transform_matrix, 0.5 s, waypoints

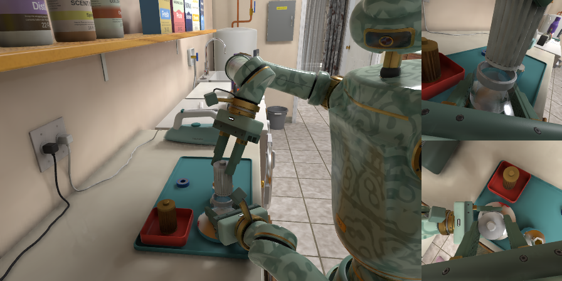R 470 33 175, 35 26 -90, 58 -81 0, 42. L 475 28 54, 41 -89 -21, -91 -42 0, 60. Base. Camera 492 600 470, 1 -92 -38, -100 0 -3
right matrix: 0.732 0.583 0.354 0.470 0.523 -0.813 0.257 0.033 0.437 -0.003 -0.899 0.175; gripper: 0.042
left matrix: 0.086 -0.908 0.411 0.475 -0.191 -0.420 -0.887 0.028 0.978 -0.002 -0.209 0.054; gripper: 0.060
base: 0.000 0.000 0.000

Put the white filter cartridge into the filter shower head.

right matrix: 0.727 0.590 0.351 0.472 0.529 -0.808 0.260 0.033 0.437 -0.003 -0.899 0.165; gripper: 0.039
left matrix: 0.092 -0.908 0.409 0.476 -0.197 -0.420 -0.886 0.028 0.976 0.001 -0.217 0.053; gripper: 0.054
